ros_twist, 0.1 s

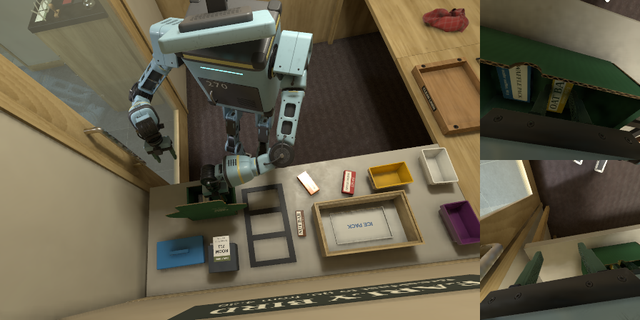R 402 -246 144, 23 11 -97, -47 88 -1, 68. L 497 42 33, 22 12 -97, -44 90 1, 35. Base. Camera 696 366 1182, -33 -24 -91, -31 94 -13

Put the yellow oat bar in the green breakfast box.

right_twist: {linear: {x: 0.000, y: 0.000, z: 0.000}, angular: {x: 0.00, y: 0.00, z: 0.00}}
right_gripper: {position: 0.068}
left_twist: {linear: {x: 0.000, y: 0.007, z: -0.021}, angular: {x: 0.00, y: 0.00, z: 0.00}}
left_gripper: {position: 0.030}
cmd_vel: {linear: {x: 0.000, y: 0.000}, angular: {z: 0.00}}
